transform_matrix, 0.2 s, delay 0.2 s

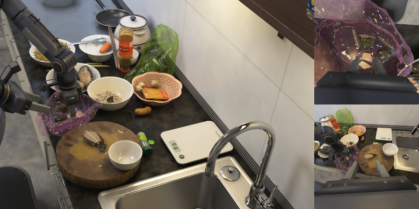R 267 -397 259, 76 20 -62, 26 -97 1, 54. L 403 -182 25, 5 -1 -100, 2 100 0, 42. Camera 130 -1452 1079, 35 71 -62, 91 -40 6
right matrix: 0.595 0.258 0.761 0.267 0.164 -0.966 0.199 -0.397 0.787 0.006 -0.617 0.259; gripper: 0.054
left matrix: -0.999 0.024 0.049 0.403 0.023 1.000 -0.005 -0.182 -0.049 -0.004 -0.999 0.025; gripper: 0.042

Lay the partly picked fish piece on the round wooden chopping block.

left matrix: -0.999 0.023 0.049 0.403 0.023 1.000 -0.005 -0.182 -0.049 -0.004 -0.999 0.016
